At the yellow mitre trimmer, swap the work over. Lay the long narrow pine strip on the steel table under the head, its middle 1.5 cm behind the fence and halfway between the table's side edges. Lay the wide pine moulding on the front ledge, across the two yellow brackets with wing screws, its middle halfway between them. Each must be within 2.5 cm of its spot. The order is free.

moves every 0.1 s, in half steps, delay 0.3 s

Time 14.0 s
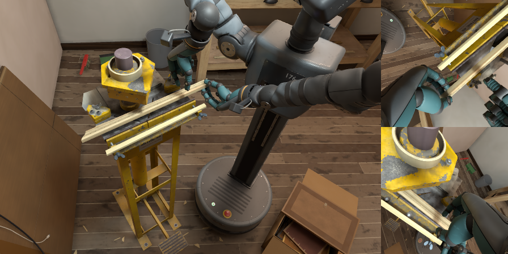C552 R503639391518594470439534572015t515526624i515569626m506543574r490540566l479539559e500581452 L522649401437499577514401510008t516464624i523440626m506443625r490459557l478459551e594580338

Rt501503500i501494499m500501500 L510498492
Rt500501500i500498499 L516496481t498482494m500507497
Ri500499500 L525494466
R506500501 L533496456t498482493i499512496
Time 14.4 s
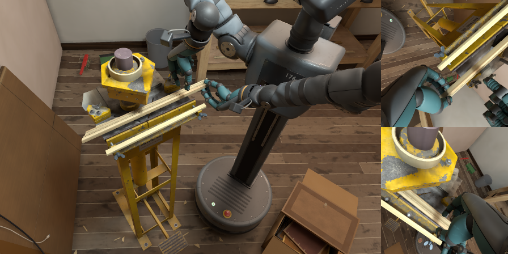C552 R503639391518594470439534572013t515527624i515567626m506543574r490540566l479539559e500581452 L523649401437499577514401510008t516464624i523440626m506443625r490457556l478458551e595581337

R515508499502502498500 L539500447i499511496m499506497
R527518499505506497500 L542502443t498484494
R541528498507510493500 L542504443500498502500i498510496m499505497
R556538497510512490500 L542504445
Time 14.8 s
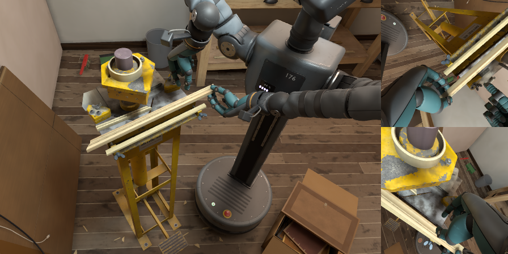C552 R504640391518594470440534572013t515527624i515566626m506544574r490540566l479539559e500581451 L529649391437498577514401509008t516465624i524440626m507443625r490457556l478458551e607587326

R562544496513514488500 L539504447t498483494
R560546496512514490500e496490438 L534504452t498482493i498511496m500507497
R539544498507508493500 L526502462t498480492i498512496
R518540500 L517502477i498513496m500508497
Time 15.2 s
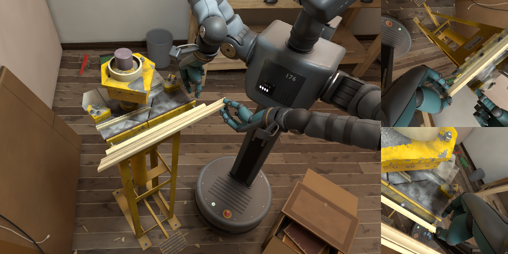C552 R515648390522595476449532580013t515527624i515566626m506544574r490540566l479539559e503576442 L538650379436498577514401509008t516465624i523440625m506443624r490457556l478458551e627602316

R505530503500500498500e506494479 L508500491t498480492
R503522505e509492486
Lt498481492
R502502500 Lt498482493i499512496m499507497
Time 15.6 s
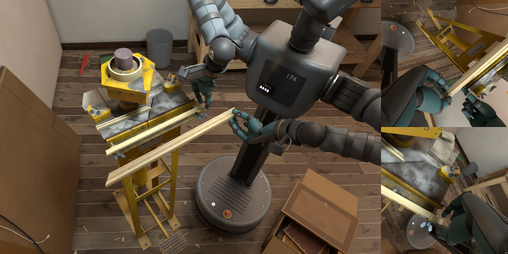C552 R520657390524595479453531583013t515527624i515566626m506544574r490540566l479539559e502575434 L542650372436498577514401509008t516464624i523440626m507443625r490457556l478458551e636609315

Lt497483494i499511496m499506497
hold
Rt500502500i500496500 L502500502t497484494i498510496
R500500502500502500500t500504500i500494500
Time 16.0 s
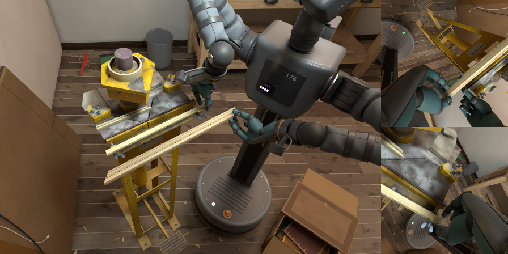C552 R520658390524595478453531583013t515527624i515566626m506544574r490540566l479539559e503575434 L542650372436498577514401509008t515465624i524440626m506443625r490457556l478458551e636609315

Ri500494500
R500500502t500504500i501494500 Lt498483494
Rt500503500i501494500 Lt498482493i499511496
Rt500503500i501494500
